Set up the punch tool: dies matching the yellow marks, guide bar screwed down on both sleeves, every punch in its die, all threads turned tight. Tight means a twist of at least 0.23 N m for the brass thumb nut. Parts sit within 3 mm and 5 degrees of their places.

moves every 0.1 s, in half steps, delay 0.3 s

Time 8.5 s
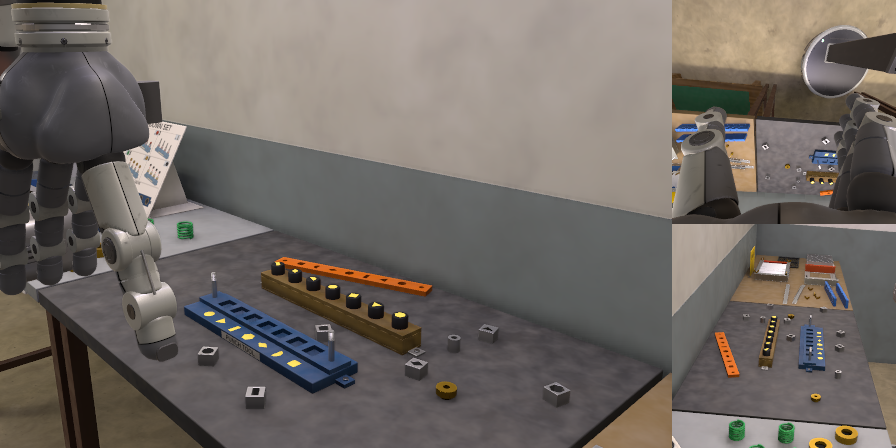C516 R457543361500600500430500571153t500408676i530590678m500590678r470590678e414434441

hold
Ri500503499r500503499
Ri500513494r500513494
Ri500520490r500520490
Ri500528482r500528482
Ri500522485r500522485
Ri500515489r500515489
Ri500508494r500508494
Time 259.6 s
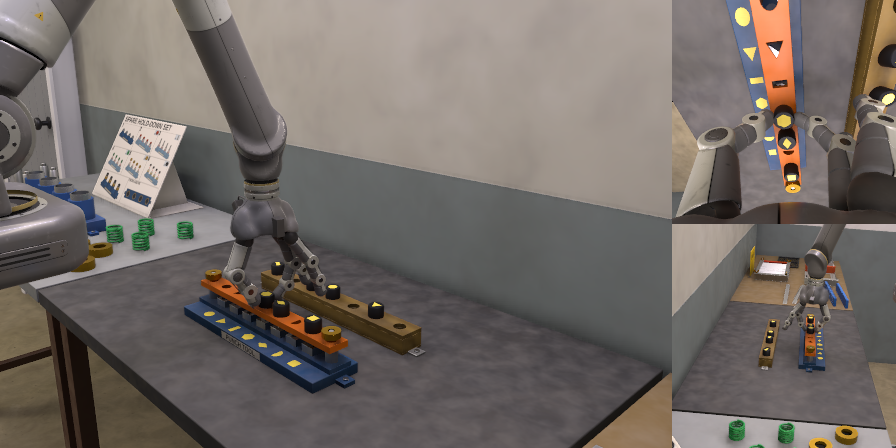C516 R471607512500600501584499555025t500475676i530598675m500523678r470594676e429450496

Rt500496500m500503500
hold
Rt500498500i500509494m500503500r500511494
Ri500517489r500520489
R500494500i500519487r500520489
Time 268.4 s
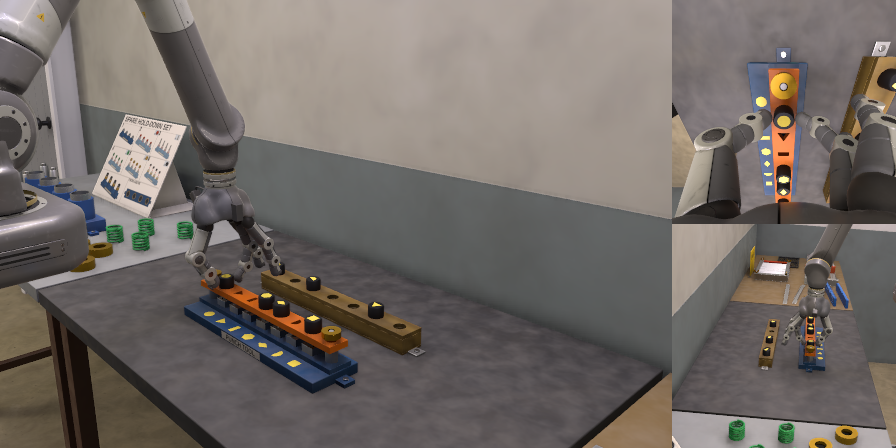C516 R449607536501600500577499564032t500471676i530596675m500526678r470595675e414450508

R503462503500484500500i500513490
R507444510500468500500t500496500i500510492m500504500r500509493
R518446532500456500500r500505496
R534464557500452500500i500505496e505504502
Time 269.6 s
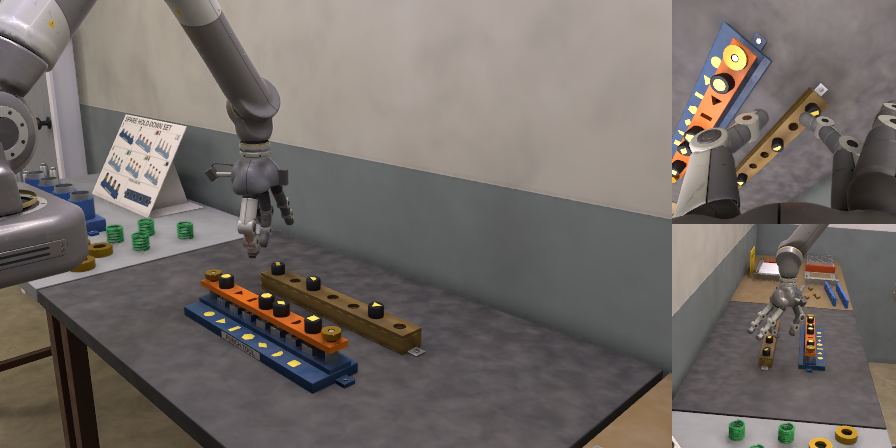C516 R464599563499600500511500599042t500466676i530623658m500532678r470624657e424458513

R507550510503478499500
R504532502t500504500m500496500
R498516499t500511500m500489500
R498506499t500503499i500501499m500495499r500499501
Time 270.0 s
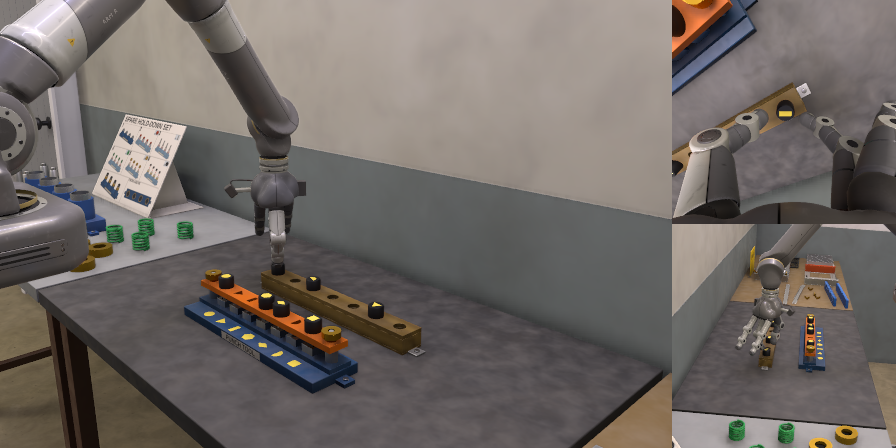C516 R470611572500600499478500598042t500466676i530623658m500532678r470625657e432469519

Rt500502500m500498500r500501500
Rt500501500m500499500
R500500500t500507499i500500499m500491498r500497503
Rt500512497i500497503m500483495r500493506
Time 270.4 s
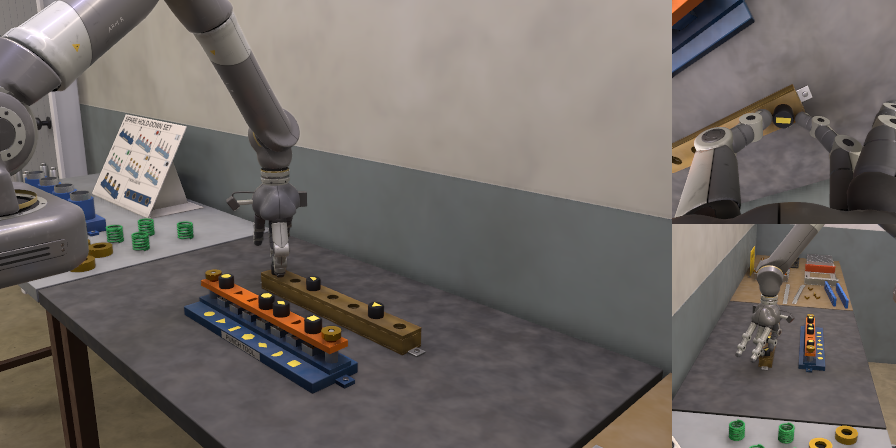C516 R470614572500600500478500597030t500472675i530623659m500525678r470625657e432470519

Rt500499500i500503497m500500501r500500499
Rt500504499i500503497m500494498r500501499
Rt500509497i500499500m500486495r500496503
Rt500513496i500492506m500480492r500492506
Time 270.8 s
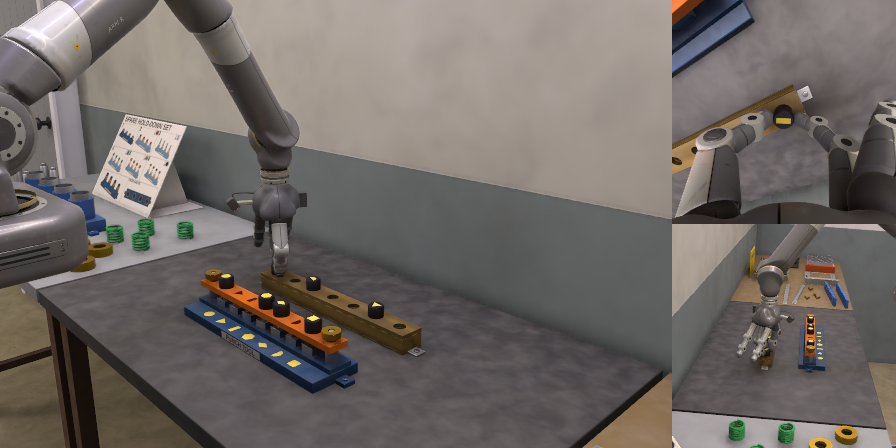C516 R470614572500600500478500598025t500474675i530619662m500522677r470621661e432470519

Rm500481493r500492506
R500498500t500513496i500492506m500481493r500492506
R500494500i500492505r500492505
R500484500i500492505r500492505
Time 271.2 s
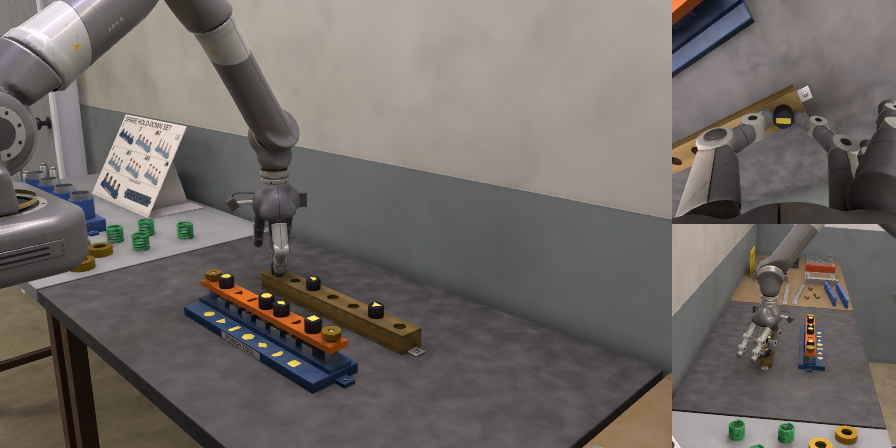C516 R470614572500600500478500598024t500474675i530618662m500522677r470617663e432470519

R500474500i500492505r500492505
R500464500i500492505r500492505
R499458497500502500500i500492505r500492505
R500448491500514500500i500492504r500491504
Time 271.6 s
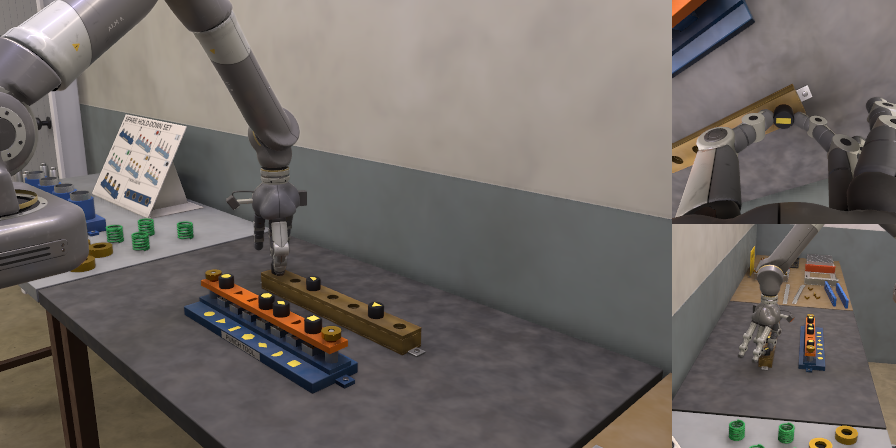C516 R470611572500600500478500598024t500475675i530608669m500522677r470607670e432468518

R499440482500528500500i500492504
R496444465500534500500r500495502
R491458450499536502500
R492472439499536502500
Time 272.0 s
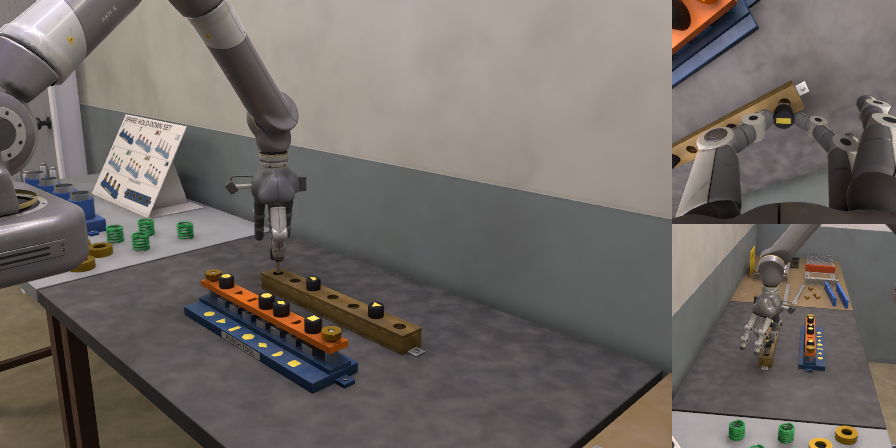C516 R470602571501600501485499599024t500475675i530599674m500522677r470598675e428461514

R494482436500534500500
R492490433500534500500
R491494432500534500500
R491498432500534500500
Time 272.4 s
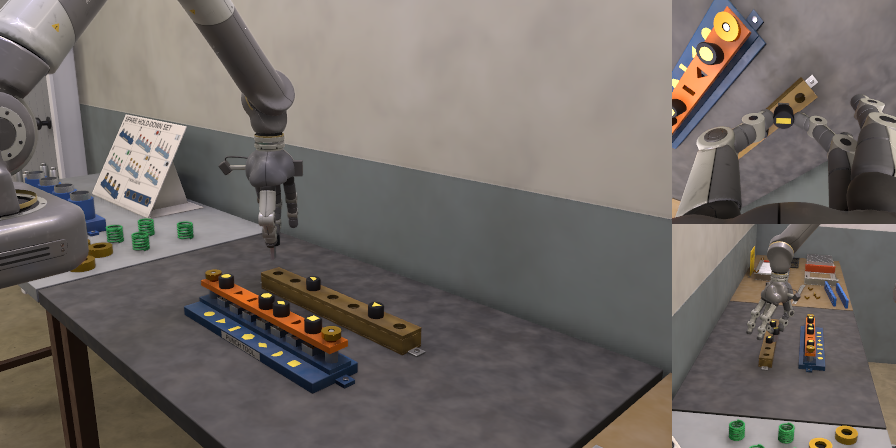C516 R468594560500600501513499599024t500475675i530595676m500522677r470595676e423453506

R491502431500534500500
R491502431497534501500
R491502432497536501500
R491504432500536500500
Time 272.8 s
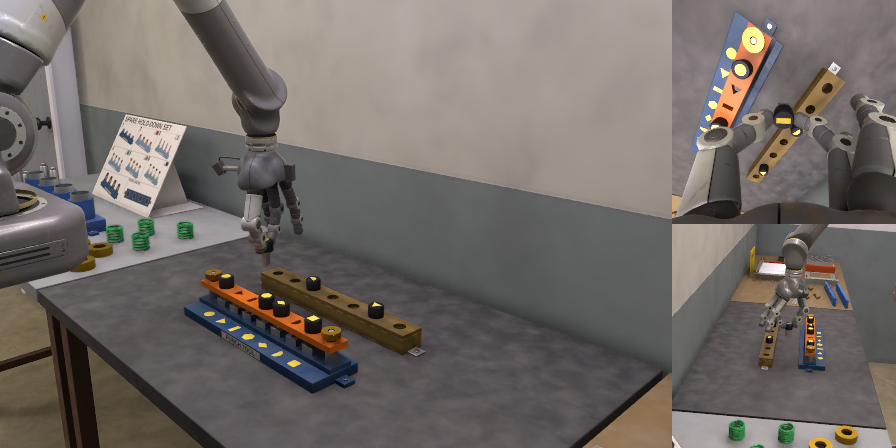C516 R466593545501600502538498592024t500475675i530595676m500522677r470595676e420447500

R491506432500534500500
R493510438500530500500
R493514451500526500500
R496514470497514501500
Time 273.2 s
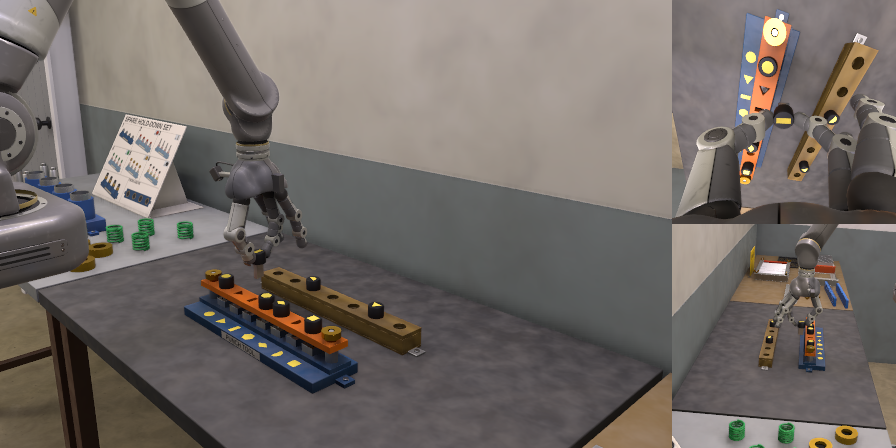C516 R464594529501600501562498578024t500475675i530595676m500522677r470595676e418444495

R499512488497504501500
R499510497e501506512
R500506500e499504508
R499504502e500502504
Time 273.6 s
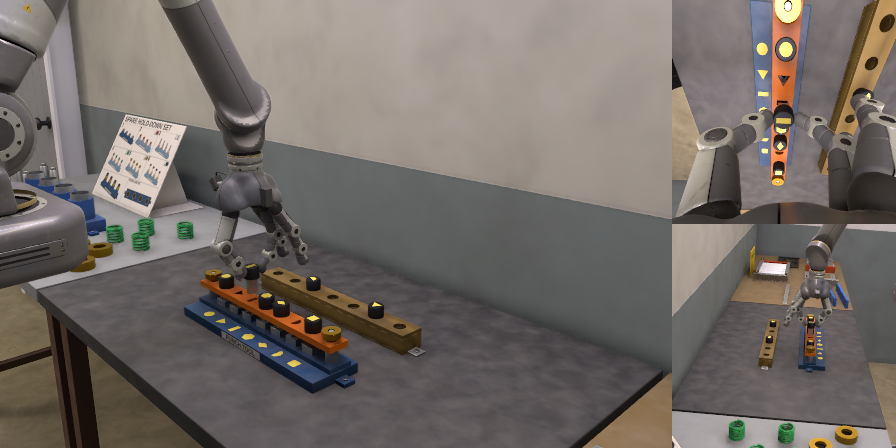C516 R463597520501600501573499568024t500475675i530595676m500522677r470595676e419444494

Re499500502
hold
hold
hold
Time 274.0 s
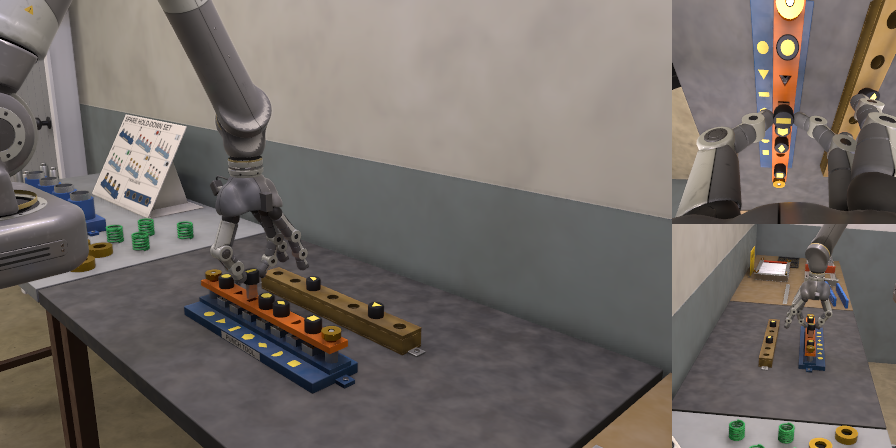C516 R463599520501600500573499568024t500475675i530595676m500522677r470595676e419444496

R501500498501500498500
hold
R498502499
R498504499502500501500
R500506500
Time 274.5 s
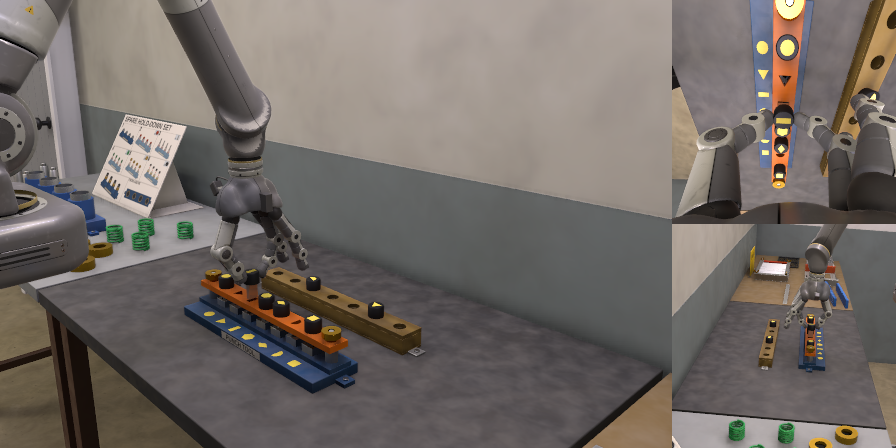C516 R463599520502600500573499568024t500475675i530595676m500522677r470595676e419444495

R500506500
R500506500
hold
hold
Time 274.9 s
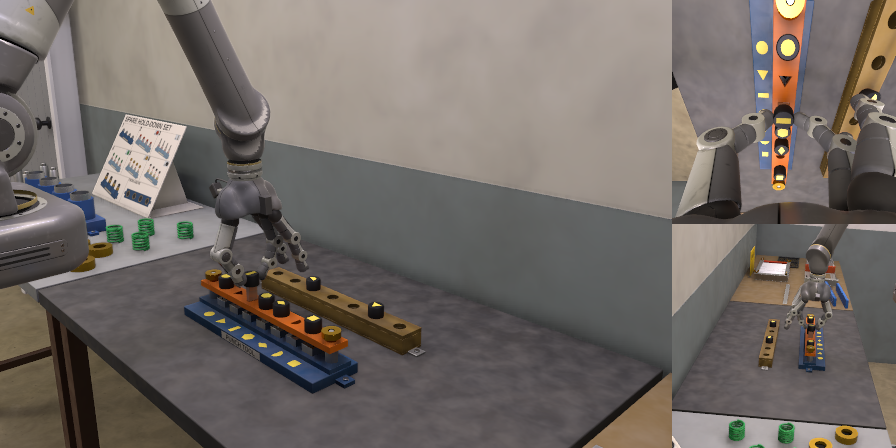C516 R463600520501600501573498568024t500475675i530595676m500522677r470595676e420445496

R500500500
hold
hold
hold
hold
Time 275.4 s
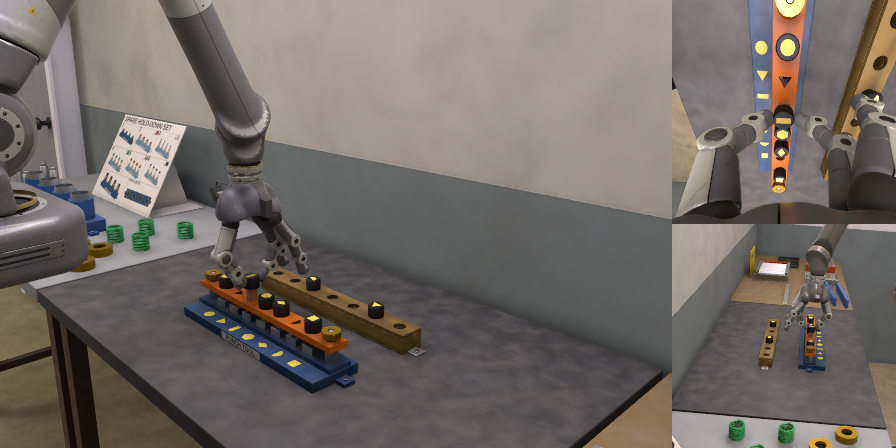C516 R463601520501600501573498568024t500475675i530595676m500522677r470595676e421445496

R500502500
R500508500
R500514500
R500518500
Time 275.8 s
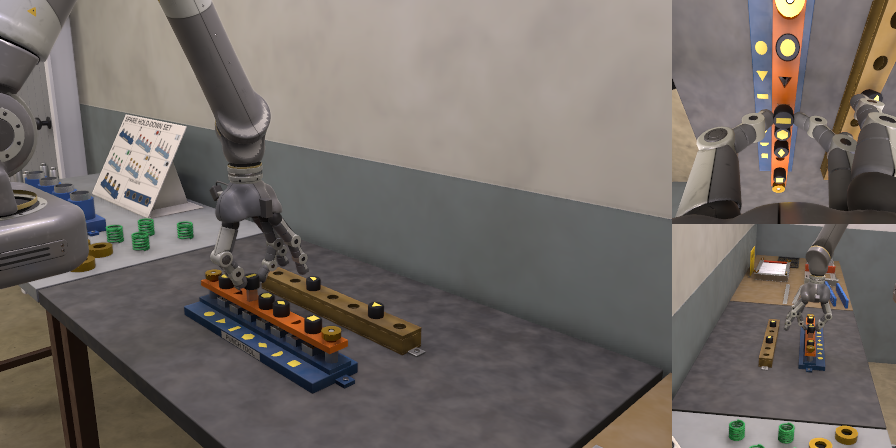C516 R463601520501600501573498568024t500475675i530595676m500522677r470595676e421446496

R500520500
R500520500t500509497m500485495
R500512500t500503499m500495499
R499506497t500499500m500501500
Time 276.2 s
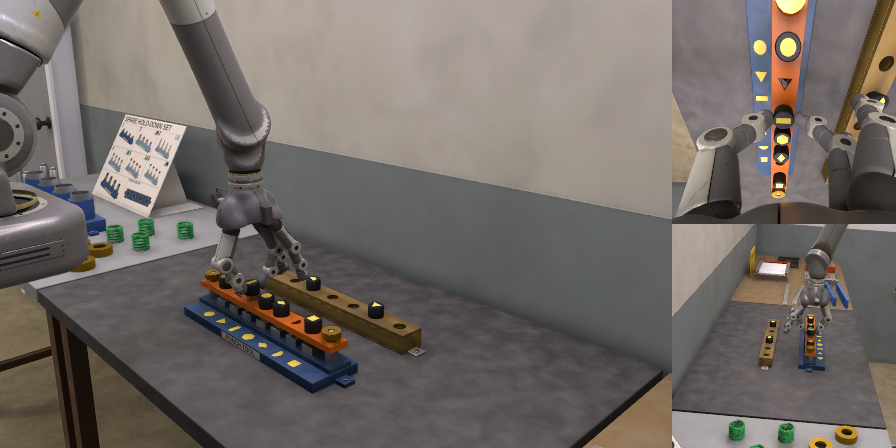C516 R463605520501600501573498568024t500475675i530595676m500522677r470595676e424448498

Rt500498500m500502500
R500500500t500497500m500503500
Rt500497500
Rt500497500
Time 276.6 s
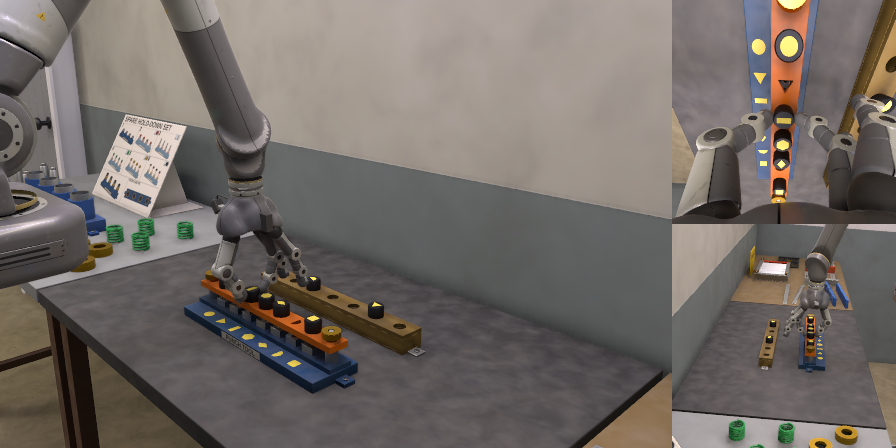C516 R463607520501600501573498568028t500474675i530595676m500524678r470595676e425449499

R500498500t500499500i500508496m500502500r500509496
R500492500t500499500i500517491r500519490
R500482500500494500500i500520488m500502500r500520488
R505458504500476500500t500499500i500516489r500516489
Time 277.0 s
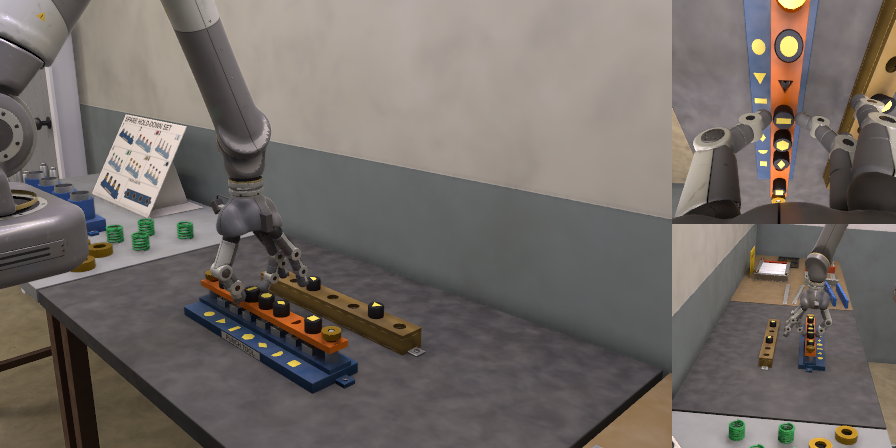C516 R463607520501600501573498568033t500471676i530596676m500526678r470596676e425449499

R513436515500458500500t500496500i500514490m500504500r500513490
R534438537498444499500i500510492m500504500r500510492
R555458559497436501500i500507494
R565492575497434501500
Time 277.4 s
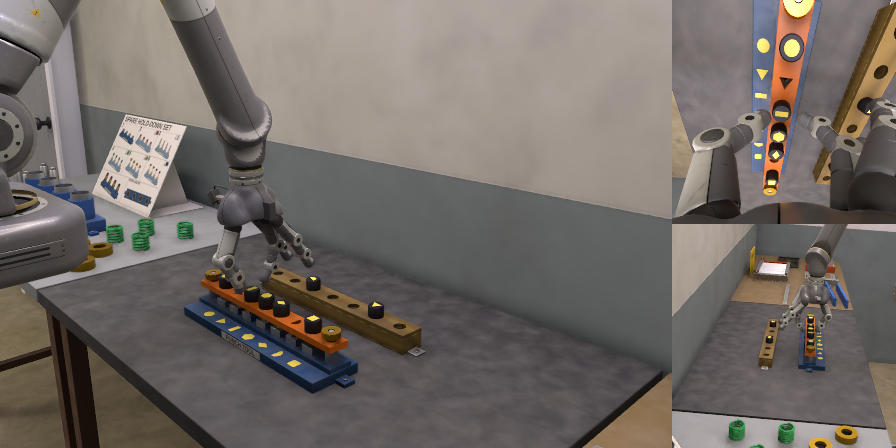C516 R465598522501600502560498580036t500470676i530617663m500528678r470618663e421444494

R570520579499434502500
R567538576500432500500i500501499r500501499
R563550570500434500500
R551564558500438500500
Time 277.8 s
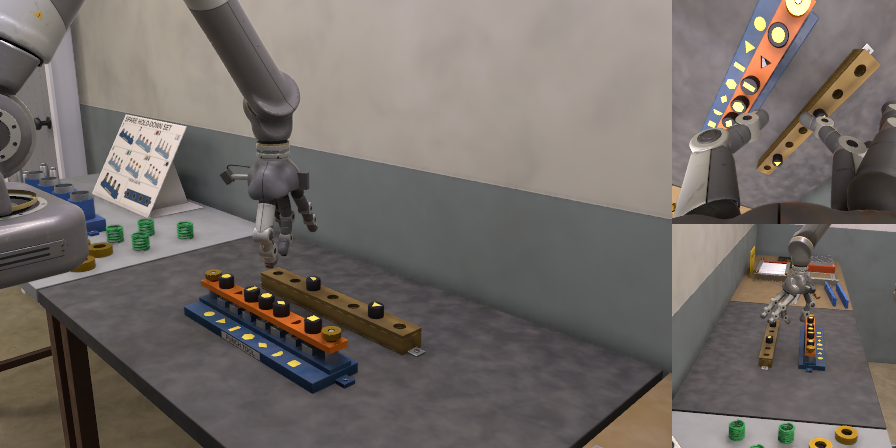C516 R478595537500600500514500599042t500467676i530624657m500531678r470624658e429450497

R536570542503444499500
R519558522503466499500
R506540505t500504500m500496500
R500522500502498496500t500511500m500489500
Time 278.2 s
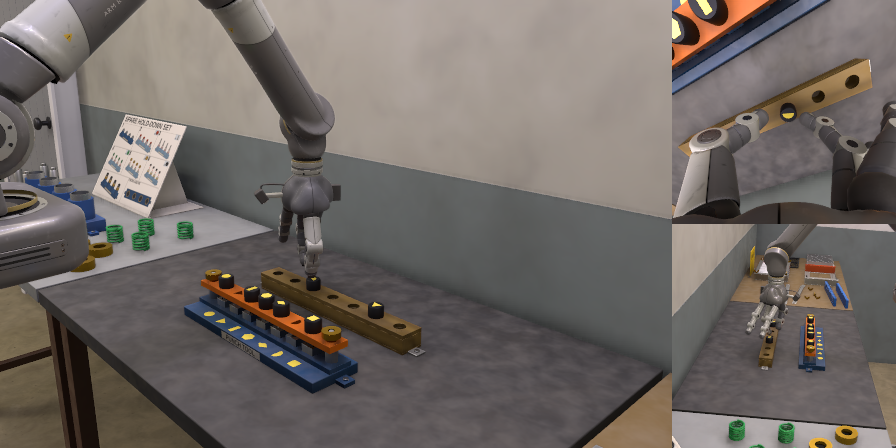C516 R489608550499600499467500594042t500467676i530624657m500532678r470624657e443465504

R498510499501500498500t500503500i500499501m500494499r500499501
R498502499t500502500i500501500m500498500r500501500
Rt500501500m500498500
Rt500506499i500497503m500490498r500497503
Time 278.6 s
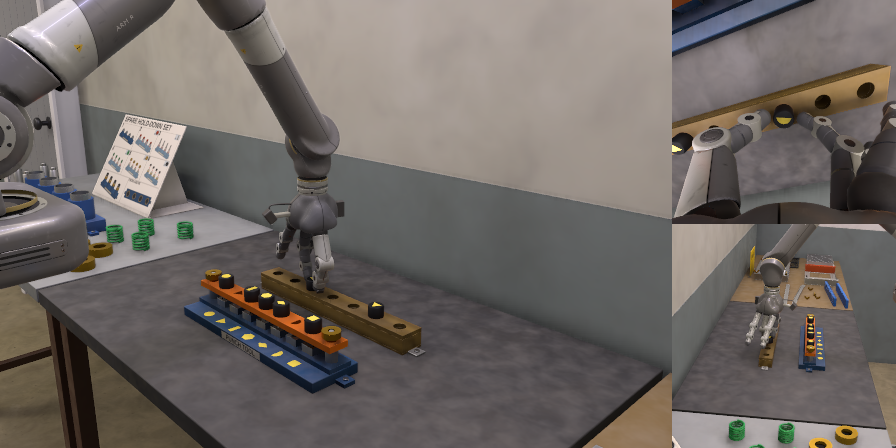C516 R490614550500600500461500592029t500472676i530624657m500524678r470624657e446469506

Rt500511497i500493506m500482495r500493506
Rt500513495i500493506m500480492r500491508
Rt500513496i500492506r500491507
Rt500514496i500492506m500481493r500492506
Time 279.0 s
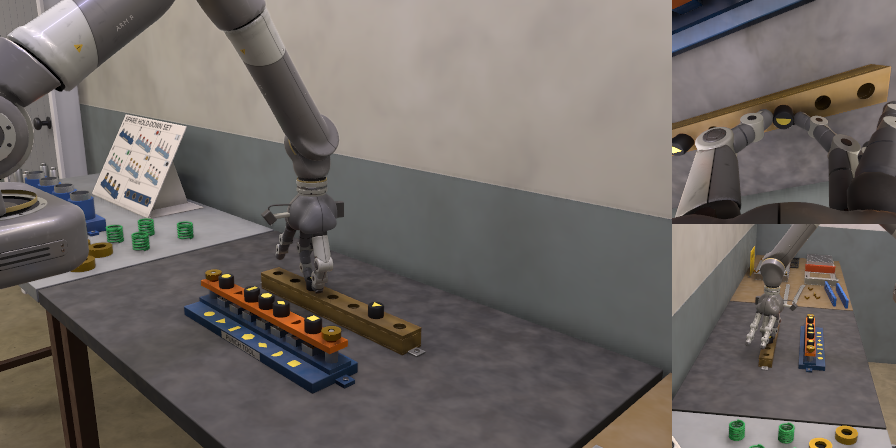C516 R490614550500600500462500592025t500474676i530622659m500522678r470622659e446469506

Ri500492506r500492506
Ri500492505r500492505
R500496500i500492505r500493504
R500492500i500492505r500497502e492494503
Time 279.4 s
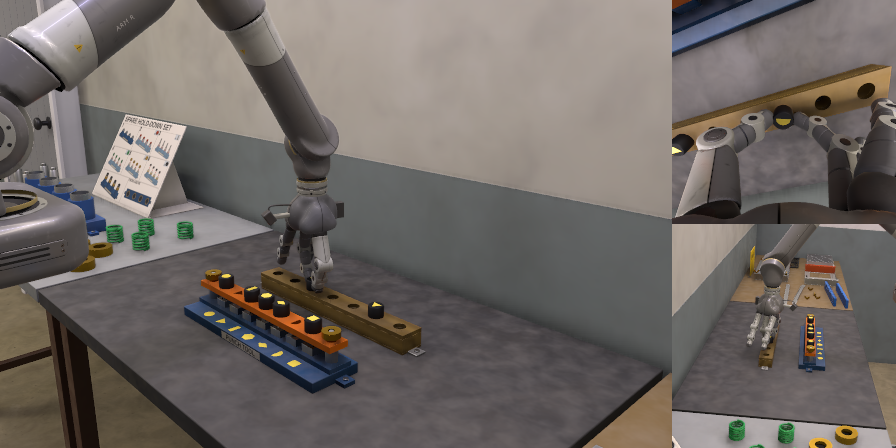C516 R490614550500600500462500592024t500475675i530613666m500522678r470612667e446469506

R500484500i500492505m500480492r500495503
R500474500i500492504r500494503
R500466500r500497502
R499458497500504500500r500498501
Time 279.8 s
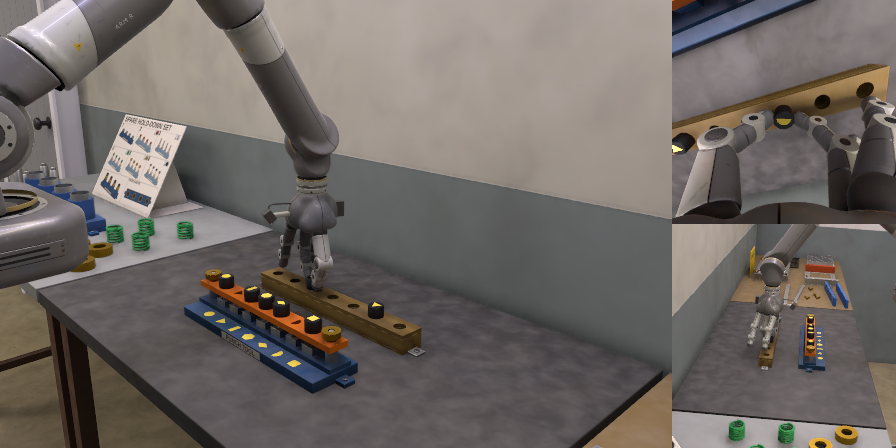C516 R490613550500600500462500592024t500475676i530604672m500522678r470606671e444468506

R497446483500520500500i500496502r500498501
R497438463500538500500r500499500
R494446434500552500500r500499500
R493462412500558500500r500498501
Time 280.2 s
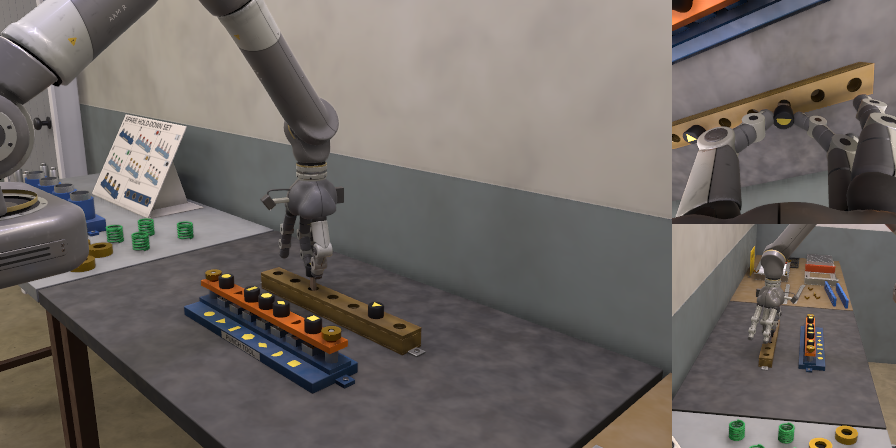C516 R490604549500600500468500595024t500475676i530598675m500522678r470601674e441462503

R493476403501558503500
R492484400501558503500r500496501
R491488397500558500500
R491490397498558499500
